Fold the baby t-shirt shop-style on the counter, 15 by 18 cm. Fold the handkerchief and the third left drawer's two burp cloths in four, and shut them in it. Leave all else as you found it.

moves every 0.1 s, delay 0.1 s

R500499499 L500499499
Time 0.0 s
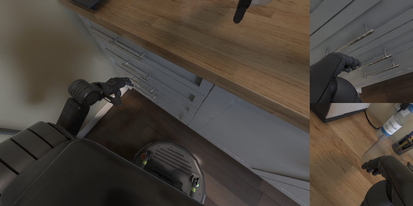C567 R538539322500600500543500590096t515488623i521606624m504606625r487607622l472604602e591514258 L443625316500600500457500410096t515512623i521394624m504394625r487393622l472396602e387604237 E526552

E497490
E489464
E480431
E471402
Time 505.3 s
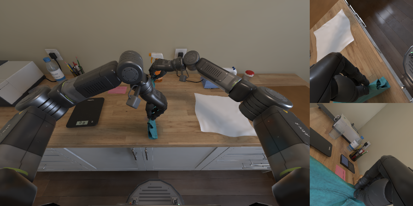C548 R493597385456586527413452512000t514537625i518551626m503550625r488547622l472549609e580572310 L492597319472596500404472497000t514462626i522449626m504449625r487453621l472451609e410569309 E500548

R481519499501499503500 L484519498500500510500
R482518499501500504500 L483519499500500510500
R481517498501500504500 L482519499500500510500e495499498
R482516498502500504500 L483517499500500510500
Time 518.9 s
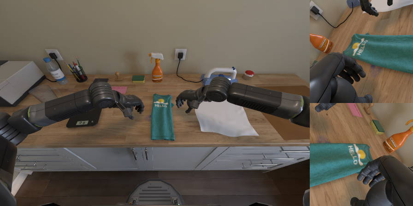C548 R535618347500600501436499577036t515522624i521572625m504573625r487572622l473575609e616561286 L473617337500600499433500426036t515479624i521428625m504428625r488427622l472425609e384575290 E500548

hold
R499499500499501501500 L502499503500499499500
R498499501499502502500 L505500507500497498500
R496500503499504503500 L508500512499496496500
R495501505499505504500e498499503 L510501515499495496500
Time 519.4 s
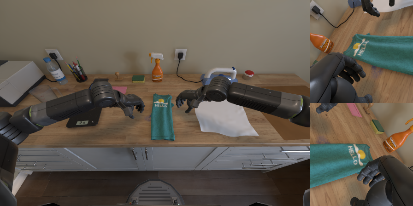C548 R534618348498600500437499578036t515522624i521572625m504573625r487572622l473575609e616561287 L475617339502600499435501424036t515479624i521428625m504428625r488427622l472425609e386576291 E500548

R493502506498506506500e496502504 L513502517498493495500
R492503506498507506500e496504504 L515503517498492494500
R491504506497507506500 L515505517498492494500
R490505506497507506500 L515506516498492494500
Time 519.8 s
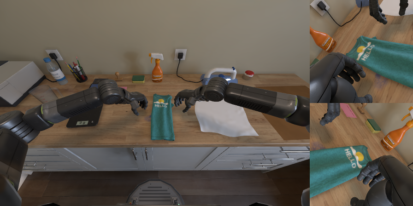C548 R531619350491600497445497583036t515522624i521572625m504573625r487572622l473575609e614563288 L480618346510599496442503418036t515479624i521428625m504428625r488427622l472425609e391580295 E500548

R488506506498507507500 L516507514498493494500
R488507506498507507500 L516508513498493493500
R488508505498507506500 L516509511499492493500
R487508506498506506500 L517509510499492494500
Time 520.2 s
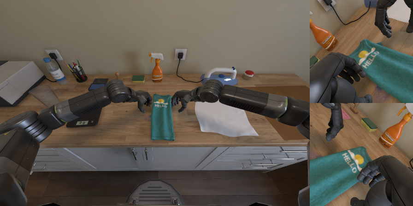C548 R526622353481598495453496588036t515522624i521572625m504573625r487572622l473575609e611566290 L487622353519598495451504413036t515479624i521428625m504428625r488427622l472425609e397584297 E500548

R484510506499504504500 L518511508499495496500
R482512505500502502500 L518513507499497498500
R484515504 L516516504
R488516502 L512516502
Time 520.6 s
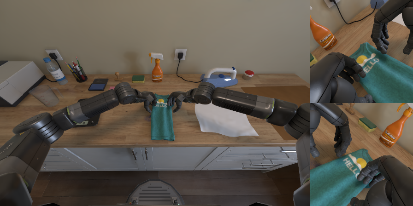C548 R520627356476597494458495590036t515522624i521572625m504573625r487572622l473575609e607571294 L495627356524597494457505410036t515479624i521428625m504428625r488427622l472425609e404589299 E500548

R493514500 L507513501
R496510499 L503510500e503503500
R498505499 L501506498
hold
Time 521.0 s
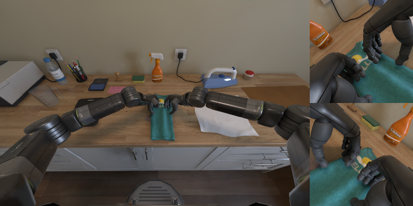C548 R517632356476597494458495591036t515522624i521572625m504573625r487572622l473575609e605574294 L498632357524597494458505410036t515479624i521428625m504428625r488427622l472425609e406590299 E500548

hold
hold
R500500499
R500504499 L499504499
R500510499 L499510499
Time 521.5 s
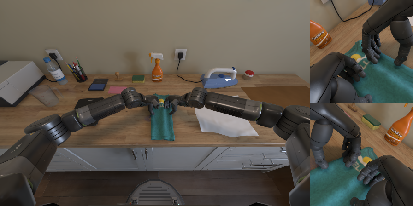C548 R517633356476597495458495591036t515522624i521572625m504573625r487572622l473575609e605574294 L498633356524597494458505410036t515479624i521428625m504428625r488427622l472425609e406590299 E500548

R500513498 L499513499
R500513498 L499512500
R500509499 L500509499
R500506498r500501500 L500506498
